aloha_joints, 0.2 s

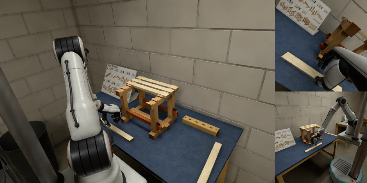R joints -61 38 113 -87 38 121, 425 446 70, 0 1 -100, 100 1 0, 38, tips 21 37 177, 33 96 178, 9 96 178, -14 57 94, -30 56 84. Torso joints 588. Base. Camera -75 -380 804, 60 64 -47, 69 -72 -10
[-1.068, 0.663, 1.980, -1.522, 0.655, 2.106, 0.28, 0.021, 0.037, 0.177, 0.033, 0.096, 0.178, 0.009, 0.096, 0.178, -0.014, 0.057, 0.094, -0.030, 0.056, 0.084, 0.588, 0.000, 0.000, 0.000]

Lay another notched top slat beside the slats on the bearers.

[-1.067, 0.676, 1.979, -1.541, 0.652, 2.128, 0.33, 0.021, 0.032, 0.177, 0.034, 0.101, 0.178, 0.009, 0.101, 0.178, -0.014, 0.057, 0.094, -0.030, 0.056, 0.084, 0.588, 0.000, 0.000, 0.000]
